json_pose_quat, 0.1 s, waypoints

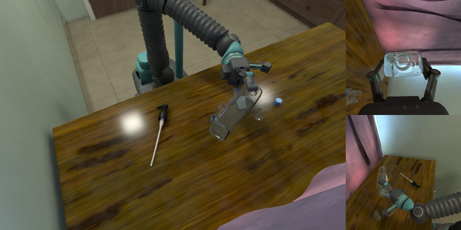R 583 43 160, 92 -39 3, -1 4 100, 78. Camera 788 -257 578, -50 20 -84, 43 90 -4
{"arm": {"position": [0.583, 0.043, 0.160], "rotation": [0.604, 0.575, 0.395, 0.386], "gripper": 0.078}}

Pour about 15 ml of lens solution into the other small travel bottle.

{"arm": {"position": [0.601, 0.078, 0.130], "rotation": [0.610, 0.550, 0.409, 0.399], "gripper": 0.071}}
